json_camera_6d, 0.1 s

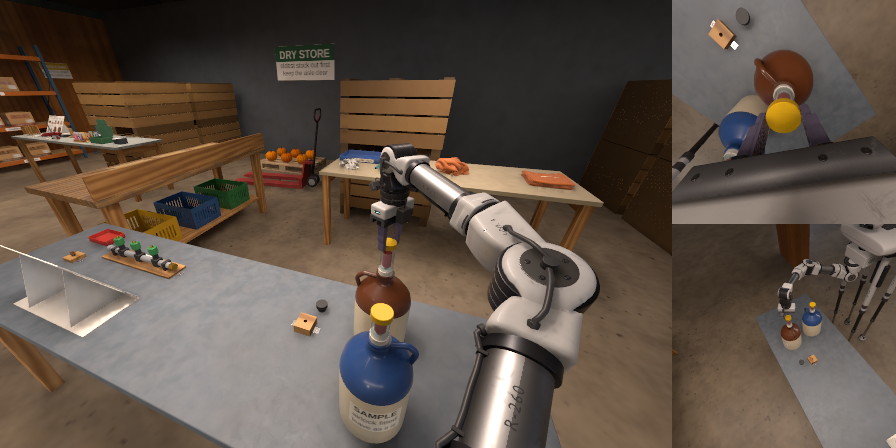R 142 49 681, 0 88 48, 78 -30 55, 44. Base. Camera 728, 0 -88 -47
{"arm": {"position": [0.142, 0.049, 0.681], "rotation": [-0.625, -0.372, 0.686, 0.781, -0.302, 0.547], "gripper": 0.044}, "base": [0.000, 0.000, 0.000]}

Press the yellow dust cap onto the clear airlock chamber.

{"arm": {"position": [0.143, 0.055, 0.683], "rotation": [-0.624, -0.373, 0.687, 0.781, -0.301, 0.547], "gripper": 0.035}, "base": [0.000, 0.000, 0.000]}
